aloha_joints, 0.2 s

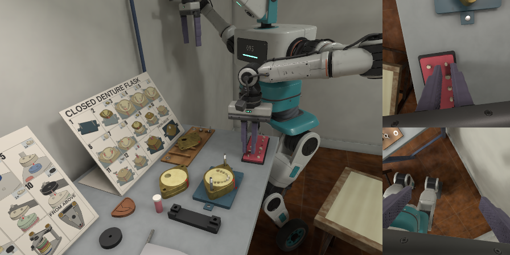R joints 158 48 -114 106 -41 106 -124, 310 -230 336, 0 0 -100, 0 -100 0, 128. L joints 119 67 -122 126 96 -80 98, 361 289 38, 0 0 -100, 69 -73 0, 17. Torso joints 318. Base. Camera 786 852 497, -32 -83 -46, -91 41 -9
[2.071, 1.169, -2.126, 2.195, 1.671, -1.389, 1.719, 0.13, 2.753, 0.834, -1.985, 1.852, -0.707, 1.858, -2.162, 1.00, 0.318, 0.000, 0.000, 0.000]

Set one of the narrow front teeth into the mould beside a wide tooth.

[2.046, 1.165, -2.135, 2.197, 1.646, -1.366, 1.728, 0.00, 2.753, 0.834, -1.985, 1.853, -0.707, 1.858, -2.161, 1.00, 0.318, 0.000, 0.000, 0.000]
